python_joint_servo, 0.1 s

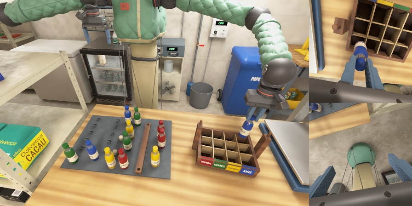R joints 79 44 -75 140 -90 101 -85, 488 -95 398, 0 0 -100, 0 -100 0, 110. L joints 60 70 -68 83 81 -82 8, 766 677 207, 0 -1 -100, -8 -100 1, 20. Torso joints 919. Base. Camera 1276 360 643, -77 -14 -62, -18 98 -1
right.servo_j([1.376, 0.764, -1.310, 2.436, -1.575, 1.758, -1.489])
right.gripper.move(0.110)
left.servo_j([1.056, 1.225, -1.194, 1.455, 1.418, -1.434, 0.132])
left.gripper.move(0.020)
torso.move(0.919)
base.move(0.000, 0.000, 0.000)

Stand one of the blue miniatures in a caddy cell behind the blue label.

right.servo_j([1.375, 0.765, -1.310, 2.437, -1.575, 1.758, -1.489])
left.servo_j([1.055, 1.224, -1.191, 1.437, 1.415, -1.434, 0.114])
left.gripper.move(0.000)
